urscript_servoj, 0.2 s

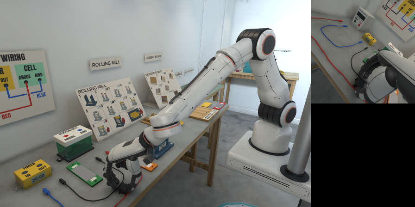R joints -69 31 97 -65 37 77, 385 612 31, 5 2 -100, 90 44 5, 39, tips 21 37 177, 34 96 178, 9 97 178, -14 57 94, -30 55 85. Torso joints 498. Base. Camera -59 928 527, 63 -70 -33, -74 -67 0
servoj([-1.2035, 0.5476, 1.6958, -1.1337, 0.6508, 1.3388])
rq_move(182)
set_thumb([0.021, 0.037, 0.177])
set_index([0.034, 0.096, 0.178])
set_middle([0.009, 0.097, 0.178])
set_ring([-0.014, 0.057, 0.094])
set_little([-0.030, 0.055, 0.085])
set_torso([0.498])
set_base([0.000, 0.000, 0.0000])

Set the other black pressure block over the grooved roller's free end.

servoj([-1.2033, 0.5529, 1.6971, -1.1443, 0.6464, 1.3537])
rq_move(183)
set_thumb([0.021, 0.037, 0.176])
